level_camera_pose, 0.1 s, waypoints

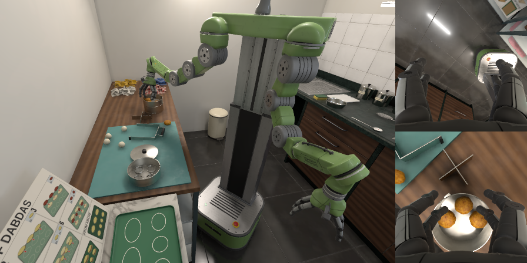R -360 572 1354, -17 93 -33, -89 0 46, 86, tips 19 -51 147, 18 51 147, -18 40 147, -18 -35 147. L 439 624 399, 0 100 0, -79 0 61, 126, tips 18 74 147, 18 -74 147, -18 -74 147, -18 74 147. Base. Camera 708, 2 54 84, 100 -3 0
R410643588483593467411500546086t500500500i500500500m500500500r500500500 L610656350500600500421500561126t500500500i500500500m500500500r500500500 B500500500

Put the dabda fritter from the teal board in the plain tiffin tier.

R411639587486593465407500537086m500500501r500499500
